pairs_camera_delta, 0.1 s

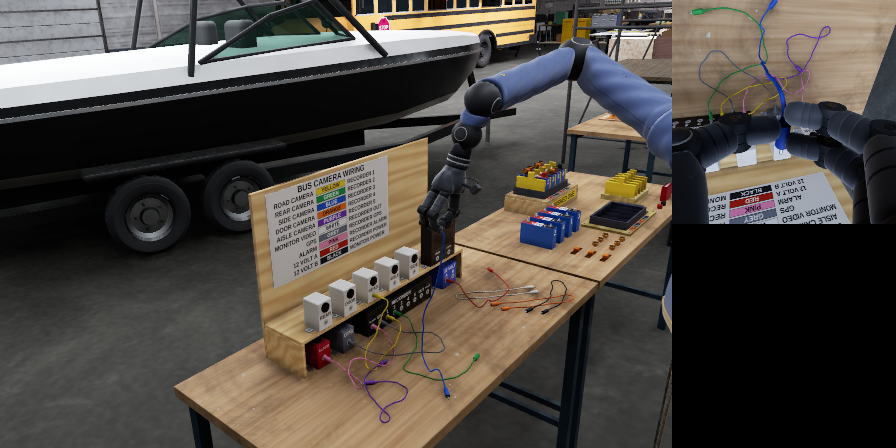R 267 14 1542, -26 92 28, -69 3 -73, 3, tips 0 -14 159, 15 9 160, -15 13 161. Base. Camera 1012, -5 -94 -35

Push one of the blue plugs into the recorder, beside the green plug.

position x=+13 y=+32 z=+52 rotation rx=+0.2 ry=+0.0 rz=+0.1 grip=-2 thumb thumb_x=+0 thumb_y=+14 thumb_z=-9 index index_x=+0 index_y=-10 index_z=-6 middle middle_x=+0 middle_y=-14 middle_z=-8 | base forward=+0 left=+0 turn_left=+0.0
